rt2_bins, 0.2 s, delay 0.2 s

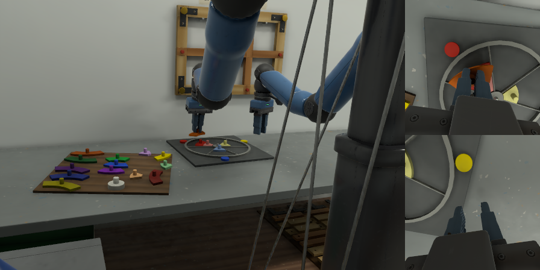R 617 -177 77, 0 0 -100, 46 -89 0, 28. L 697 57 77, 20 -1 -98, -6 -100 0, 10. Base. Camera -569 533 409, 90 -36 -26, -36 -93 4

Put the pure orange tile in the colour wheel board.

0 128 128 128 128 128 128 178 130 114 128 127 128 98 254 128 128 128
